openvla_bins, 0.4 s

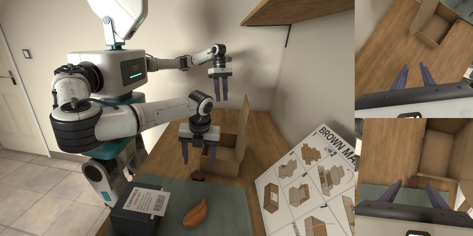R 80 165 637, 6 80 59, 97 9 -22, 84. L 245 -105 937, 10 98 14, -89 15 -43, 40. Base. Camera 493, -1 -91 -41

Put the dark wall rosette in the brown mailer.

129 166 146 128 128 128 167 128 128 128 128 128 128 80 128 128 128
